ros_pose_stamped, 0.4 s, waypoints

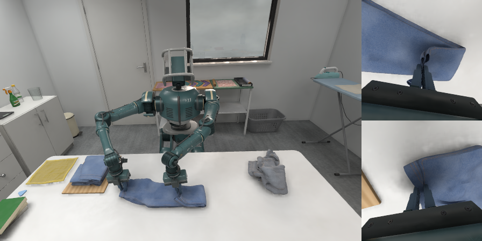R 515 -314 19, 0 11 -99, 1 99 11, 12. L 576 -2 64, -1 16 -99, 0 99 16, 5. Base. Camera 1217 40 803, -89 -3 -46, -1 100 -4
right_pose: {position: {x: 0.5145, y: -0.3137, z: 0.0185}, orientation: {x: -0.004, y: -0.999, z: -0.054, w: 0.000}}
right_gripper: {position: 0.0123}
left_pose: {position: {x: 0.5761, y: -0.0023, z: 0.0643}, orientation: {x: 0.002, y: -0.997, z: -0.082, w: 0.006}}
left_gripper: {position: 0.0048}
base: {forward: 0.0000, left: 0.0000, turn_left: 0.000}

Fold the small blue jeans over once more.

right_pose: {position: {x: 0.5135, y: -0.3132, z: 0.0145}, orientation: {x: -0.004, y: -0.999, z: -0.054, w: 0.003}}
right_gripper: {position: 0.0087}
left_pose: {position: {x: 0.5769, y: -0.0085, z: 0.0568}, orientation: {x: 0.002, y: -0.998, z: -0.068, w: 0.006}}
left_gripper: {position: 0.0253}
